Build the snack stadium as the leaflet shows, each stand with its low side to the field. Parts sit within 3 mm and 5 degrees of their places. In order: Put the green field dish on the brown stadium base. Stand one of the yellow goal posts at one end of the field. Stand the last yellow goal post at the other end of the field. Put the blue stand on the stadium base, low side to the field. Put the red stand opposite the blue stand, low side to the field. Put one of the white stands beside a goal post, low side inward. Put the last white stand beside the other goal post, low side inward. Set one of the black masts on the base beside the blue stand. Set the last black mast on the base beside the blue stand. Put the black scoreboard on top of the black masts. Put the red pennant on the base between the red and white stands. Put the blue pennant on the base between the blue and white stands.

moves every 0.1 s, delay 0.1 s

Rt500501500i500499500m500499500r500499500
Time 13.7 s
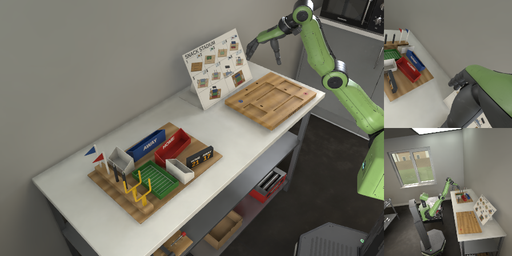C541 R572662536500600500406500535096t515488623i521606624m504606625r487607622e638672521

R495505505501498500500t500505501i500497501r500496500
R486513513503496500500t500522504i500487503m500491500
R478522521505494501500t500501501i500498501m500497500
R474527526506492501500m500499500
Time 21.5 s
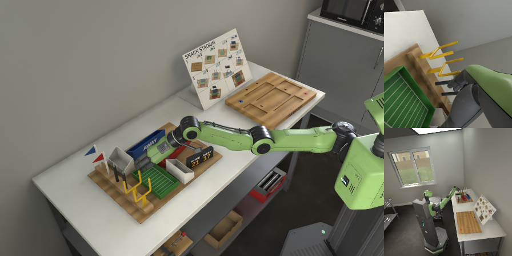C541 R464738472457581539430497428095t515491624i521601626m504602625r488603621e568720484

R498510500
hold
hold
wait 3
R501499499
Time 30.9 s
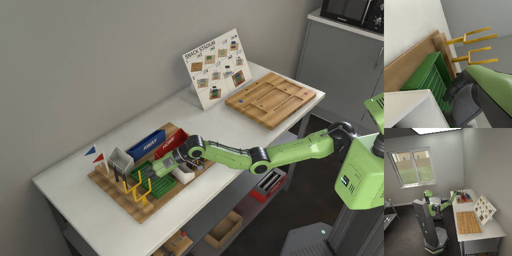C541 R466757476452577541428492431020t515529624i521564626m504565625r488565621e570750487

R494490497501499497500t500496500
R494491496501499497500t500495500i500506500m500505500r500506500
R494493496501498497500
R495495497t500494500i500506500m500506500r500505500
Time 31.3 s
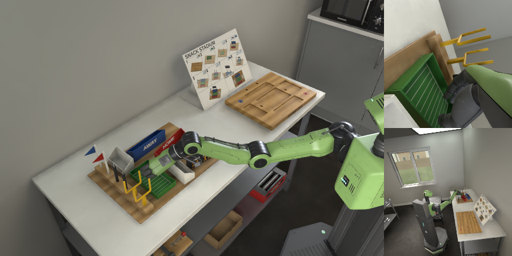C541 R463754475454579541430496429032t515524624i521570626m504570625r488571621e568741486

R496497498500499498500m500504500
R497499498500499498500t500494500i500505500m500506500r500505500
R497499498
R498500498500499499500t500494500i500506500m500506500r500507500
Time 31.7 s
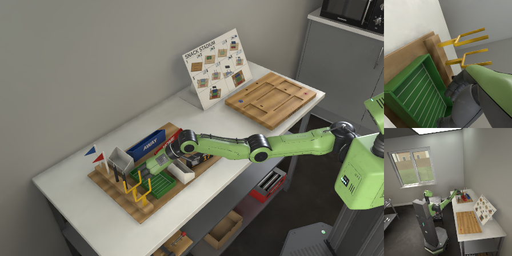C541 R462753474456580541431499428044t515517624i521576626m504577625r488577621e567731485

Rt501487500i500513500m500513500r500513500
Rt501480500i500520500m500520500r500520500
Rt500476498i500524498m500524499r500523500
Rt500479496i500520496m500520498r500520498
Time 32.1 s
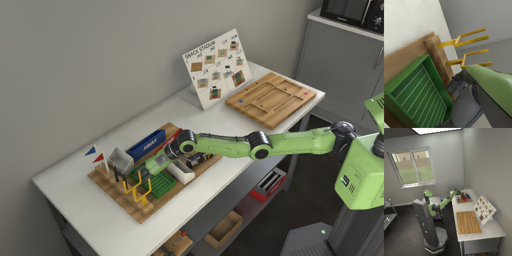C541 R461753474456580541431499428079t515500625i521595626m504594626r488595622e567728485

Ri500511496
Rm500505498
Rr500502499
hold
hold
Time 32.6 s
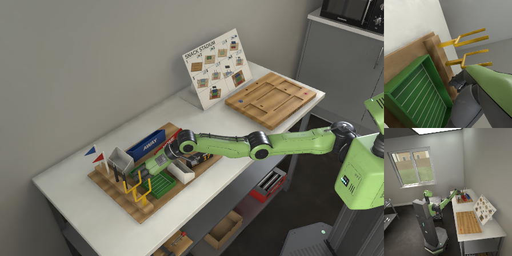C541 R461753474456580541431499428096t515484621i521606624m504610623r488611620e567728485

R500504499
R500509498501499501500
R500512498
R500512500
R500509500
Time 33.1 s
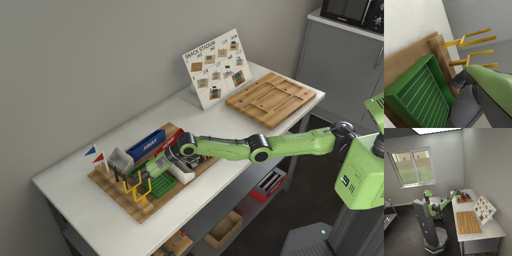C541 R461756473455579542432500427096t515484621i521606624m504610623r488611619e567732485

R500507500
Ri500504497
Ri501505497
R500501501i501505496
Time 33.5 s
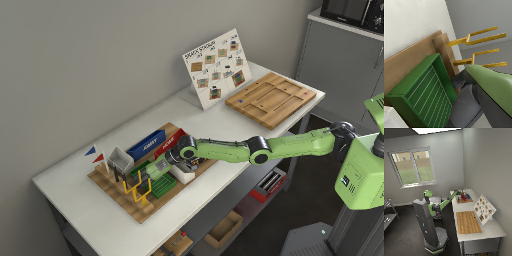C541 R461759473455579542431499427096t515483621i520607624m504610623r488611619e567734485

Ri501505495
Ri500502498
Ri500500501
Rt500508503i500495504m500493502r500491502
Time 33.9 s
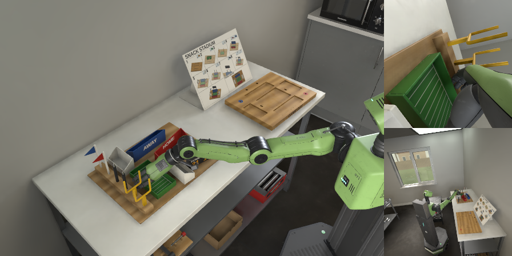C541 R461759473455579542431500427096t515483621i521611620m504610623r487611619e567734485

Rt500512504i500489505m500489503r500488502
Rt500501500i500487503m500490502
Rt500495498i500501500m500494501r500494500
Rt500501500i500502499m500499500r500499500
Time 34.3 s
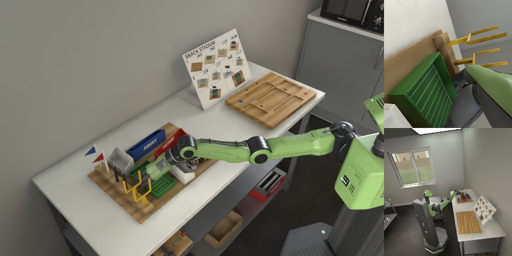C541 R461759473455579542431500427096t515488622i521604624m504602625r488600621e567734485

Rt500512503i500500501r500501500
Rt500517504i499491502m500497500
Rt500515503i499490503m500494501
R500497500i500489503m500492501
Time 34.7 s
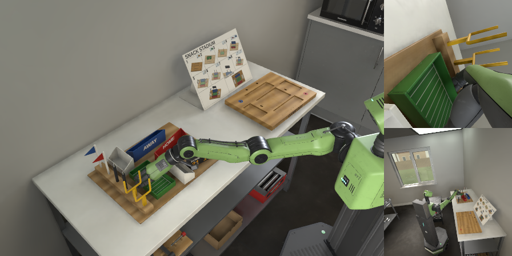C541 R461759473455579542431500427096t515489623i521606624m504602625r488599621e567734485

R500492500t500519505i500486504m500487500r500495500
R500485500r500494500
R501479500t500522505i500488503m500489500
R501481500m501491500
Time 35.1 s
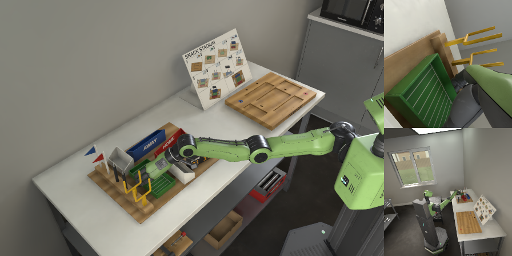C541 R461756473455579542431500427096t515486622i521603625m503599625r488595621e567731485

Rt501512501i500494500m500499500r500503500
Rt500506500i500496500m500501500
Rt500487497i500506498m500507500
Rt499486498m500505500
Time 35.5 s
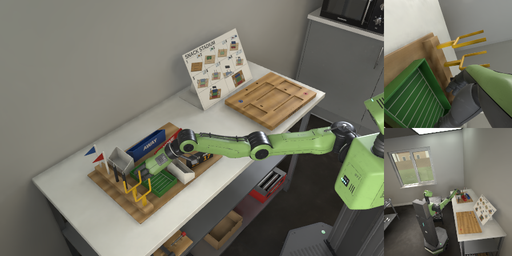C541 R461752473455579541432499427063t516512627i521589628m504590625r488596621e567728485

R500499499t500485497i500508498m500504499
Rt500497500i500502500m500500499
Rt500508501i500496501m500498500
Rt500515501i500492501m500496500
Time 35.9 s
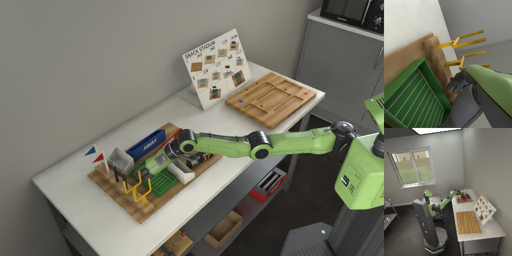C541 R461752473455579541432499427085t515496625i521597626m504595625r488597621e567727485

R501501500502499501500t500510501i500495501m500498501
R502502501504497502500t500497500i500502500m500502501r500501500
R502503501504497502500t500483498i500511499m500511501r500507500
R502502502t500485498m500506500r500503500
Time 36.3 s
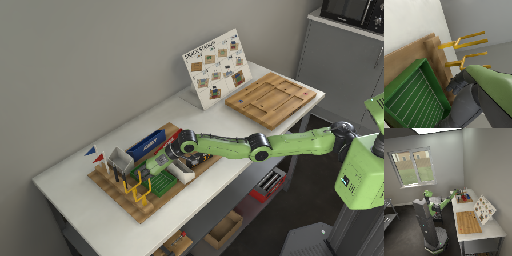C541 R462752473453578542433500426070t515507627i521592627m504593626r488597621e567731485

R503502502t500485496i500510497m500511498r500508500
R502502502t500495498i500503499m500504499r500503500
R501501501500500500500t500492497i500508497m500508498r500508498
hold
